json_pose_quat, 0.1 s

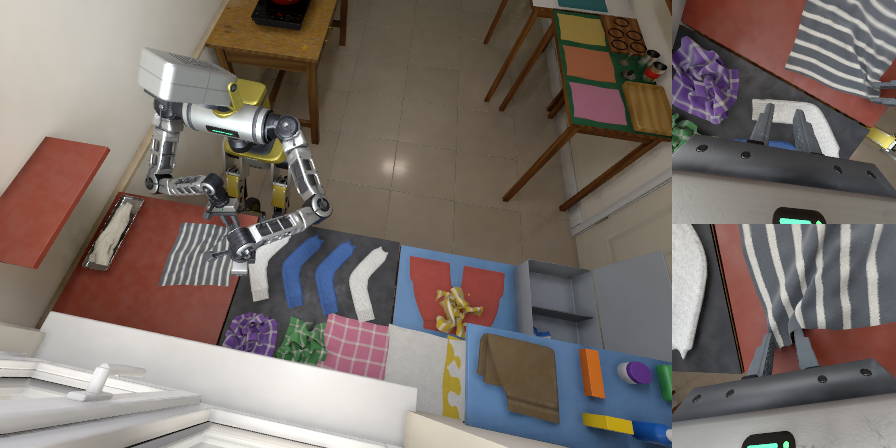R 326 42 801, 26 21 -94, 17 -97 -17, 28. L 524 185 943, 12 -23 -97, -95 -32 -4, 28. Base. Camera 781 557 1980, -43 -9 -90, -24 97 2
{"right": {"position": [0.326, 0.042, 0.801], "rotation": [0.097, -0.983, -0.070, -0.141], "gripper": 0.028}, "left": {"position": [0.524, 0.185, 0.943], "rotation": [0.059, 0.805, -0.579, 0.116], "gripper": 0.028}, "base": [0.000, 0.000, 0.000]}

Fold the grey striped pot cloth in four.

{"right": {"position": [0.326, 0.042, 0.804], "gripper": 0.038}}
